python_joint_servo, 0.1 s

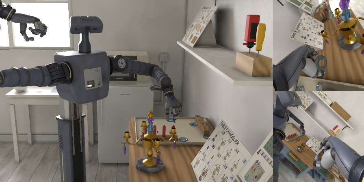R joints 123 83 -41 93 143 -113 -3, 218 -379 690, 17 29 -94, 47 81 34, 13, tips 18 27 107, 18 67 108, 6 43 74, -10 40 66, -22 39 60. L joints 13 77 -24 126 60 -54 25, 448 306 206, 0 -2 -100, -94 34 0, 36, tips 15 -11 124, 15 -79 126, 7 -44 69, -10 -41 61, -22 -40 56. Torso joints 747. Base. Camera 1444 -1076 829, -65 71 -26, 73 68 1
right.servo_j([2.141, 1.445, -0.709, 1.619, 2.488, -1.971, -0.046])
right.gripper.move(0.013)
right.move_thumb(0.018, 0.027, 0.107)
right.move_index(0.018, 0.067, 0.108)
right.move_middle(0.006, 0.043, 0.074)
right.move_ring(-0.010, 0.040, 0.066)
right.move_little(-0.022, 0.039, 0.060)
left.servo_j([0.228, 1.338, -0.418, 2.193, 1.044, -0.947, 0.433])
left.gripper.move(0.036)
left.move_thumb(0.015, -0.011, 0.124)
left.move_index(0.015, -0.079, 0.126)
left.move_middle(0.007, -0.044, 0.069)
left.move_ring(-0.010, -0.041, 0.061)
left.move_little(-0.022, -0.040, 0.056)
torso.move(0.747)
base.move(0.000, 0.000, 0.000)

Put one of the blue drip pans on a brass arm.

right.servo_j([2.140, 1.444, -0.707, 1.615, 2.487, -1.973, -0.047])
right.move_thumb(0.017, 0.027, 0.107)
right.move_little(-0.021, 0.039, 0.060)
left.servo_j([0.496, 1.095, -0.510, 2.103, 1.090, -1.163, 0.241])
left.gripper.move(0.021)
left.move_thumb(0.015, -0.015, 0.124)
left.move_index(0.015, -0.075, 0.126)
left.move_ring(-0.010, -0.041, 0.062)
left.move_little(-0.021, -0.040, 0.056)
